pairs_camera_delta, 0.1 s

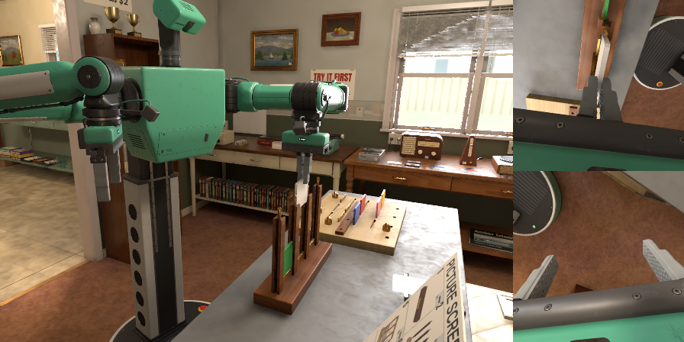R -291 28 701, -1 97 25, 20 25 -95, 110. L 122 20 921, -2 97 25, -89 -13 44, 5. Base. Camera 527, 1 -97 -25

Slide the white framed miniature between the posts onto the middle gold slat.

R: position x=+0 y=+0 z=+0 | L: position x=+0 y=+27 z=+7 grip=-5 | base forward=+0 left=+0 turn_left=+0.0
